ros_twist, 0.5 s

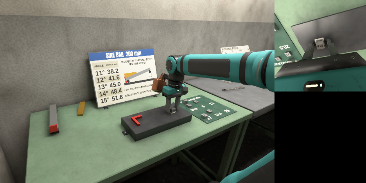R 361 -120 53, 0 0 -100, 28 96 0, 44. Camera -5 513 447, 64 -66 -39, -71 -70 2

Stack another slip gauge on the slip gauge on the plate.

twist: {linear: {x: -0.001, y: -0.029, z: 0.057}, angular: {x: 0.00, y: 0.00, z: 0.00}}
gripper: {position: 0.044}
